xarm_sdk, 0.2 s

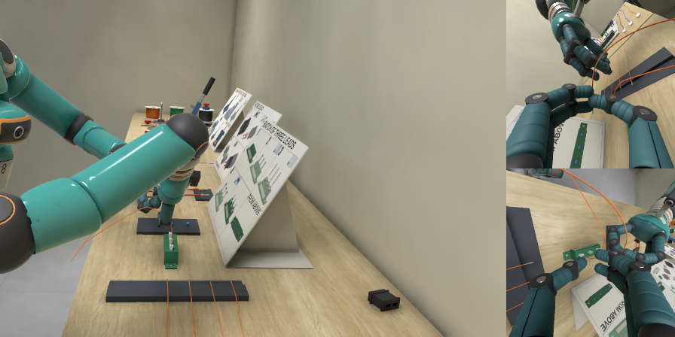R 451 -96 136, -10 68 -72, 0 73 69, 10, tips 0 -14 145, 12 14 146, -12 13 146. L 458 -30 142, 40 -91 -11, -53 -13 -84, 0, tips 0 5 128, 12 -4 131, -12 -3 131. Base. Camera 421 -1020 435, 21 95 -22, 98 -19 9
right.set_servo_cartesian([451.1, -95.6, 135.5, 136.4, -4.4, -176.2])
right.set_gripper_position(70)
right.move_thumb(0.0, -14.1, 145.0)
right.move_index(11.5, 13.9, 146.3)
right.move_middle(-11.5, 13.0, 146.2)
left.set_servo_cartesian([458.0, -30.3, 142.2, -97.2, -32.1, -152.6])
left.set_gripper_position(0)
left.move_thumb(0.0, 5.4, 128.2)
left.move_index(11.5, -4.3, 131.0)
left.move_middle(-11.5, -2.8, 131.2)
base.move(0.0, 0.0, 0.0)

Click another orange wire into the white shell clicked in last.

right.set_servo_cartesian([463.4, -87.5, 159.7, 129.3, -16.2, -179.4])
right.set_gripper_position(73)
right.move_thumb(0.0, -13.6, 145.0)
right.move_middle(-11.5, 12.4, 146.2)
left.set_servo_cartesian([436.4, -38.5, 155.9, -97.8, -12.6, -153.9])
left.move_thumb(0.0, 2.4, 127.0)
left.move_index(11.5, -1.3, 128.8)
left.move_middle(-11.5, 0.3, 129.2)
base.move(0.0, 0.1, 0.0)
